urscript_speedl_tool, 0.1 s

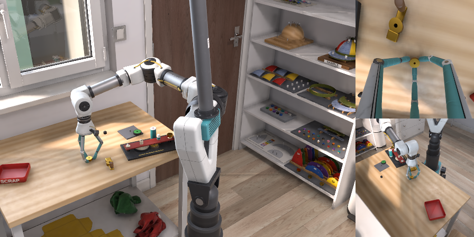R -407 1060 1517, 0 100 0, -95 0 -32, 30, tips 0 -22 199, 17 10 199, -19 10 200. Base. Camera 1854, 0 49 87, 100 -1 0

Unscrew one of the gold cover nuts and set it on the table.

speedl(in_tool([0.006, -0.020, -0.069, 0.00, 0.01, 0.26]), a=5)
rq_move(186)
set_thumb([0.000, 0.000, 0.000])
set_index([0.013, 0.002, 0.000])
set_middle([0.000, 0.000, 0.000])
set_base([0.000, 0.000, 0.00])
